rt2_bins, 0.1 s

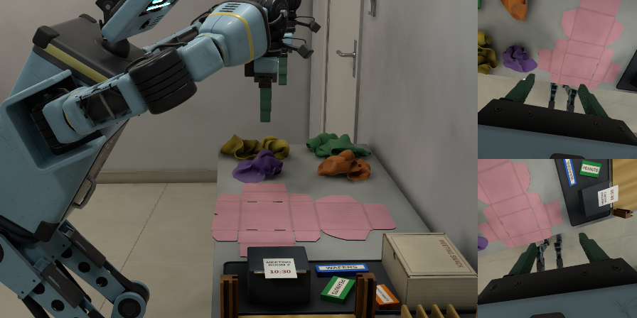R 507 -196 336, 0 0 -100, 1 -100 0, 82. L 539 174 343, 0 0 -100, 1 -100 0, 85. Base. Camera 553 -1576 662, -7 95 -30, 100 7 0

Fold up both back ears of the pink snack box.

0 135 134 112 128 128 129 142 131 129 110 128 128 129 135 128 128 128
